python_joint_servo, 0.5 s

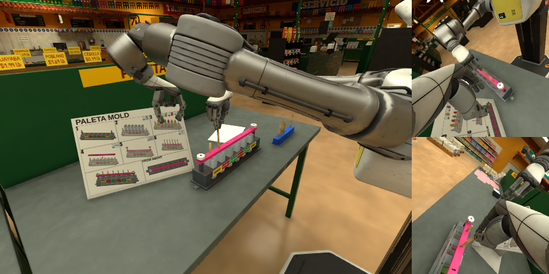R joints 81 26 -58 101 82 -62 7, 578 169 1017, 0 9 -100, 13 99 8, 0, tips 17 43 133, 18 57 135, 7 48 68, -11 46 60. L joints 100 70 -89 73 146 -90 -83, 641 345 1086, 0 0 -100, 29 96 0, 41, tips 14 -22 134, 25 -79 136, 7 -80 135, -11 -43 71. Torso joints 660. Base. Camera 122 742 1328, 60 -67 -44, -75 -67 -1
right.servo_j([1.407, 0.451, -1.020, 1.768, 1.423, -1.086, 0.127])
right.gripper.move(0.000)
right.move_thumb(0.017, 0.043, 0.133)
right.move_index(0.018, 0.057, 0.135)
right.move_middle(0.007, 0.048, 0.068)
right.move_ring(-0.011, 0.046, 0.060)
left.servo_j([1.748, 1.219, -1.559, 1.268, 2.545, -1.568, -1.456])
left.gripper.move(0.041)
left.move_thumb(0.014, -0.022, 0.134)
left.move_index(0.025, -0.079, 0.136)
left.move_middle(0.007, -0.080, 0.135)
left.move_ring(-0.011, -0.043, 0.071)
torso.move(0.660)
base.move(0.000, 0.000, 0.000)

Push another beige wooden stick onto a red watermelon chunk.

right.servo_j([1.330, 0.471, -1.033, 1.827, 1.356, -1.021, 0.103])
right.move_thumb(0.019, 0.052, 0.130)
right.move_index(0.020, 0.047, 0.131)
right.move_ring(-0.011, 0.046, 0.061)
left.move_thumb(0.014, -0.023, 0.134)
left.move_index(0.025, -0.080, 0.135)
